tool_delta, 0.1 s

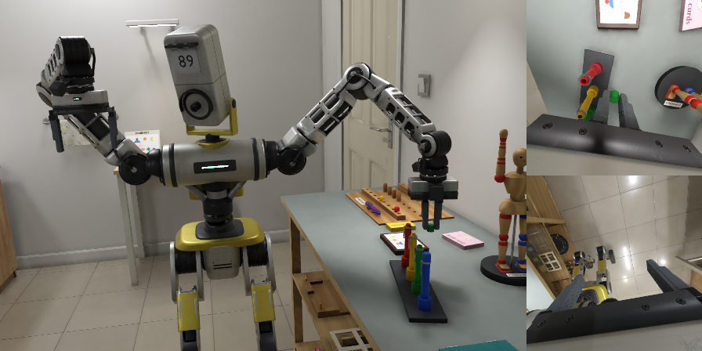R -414 162 1009, 0 100 0, -99 0 -13, 110. L 409 421 1071, 0 100 1, 99 0 -13, 16. Base. Camera 559, -1 24 97, 100 5 0

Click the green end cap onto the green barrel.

R500500500 L452480485500500500484 B500500500
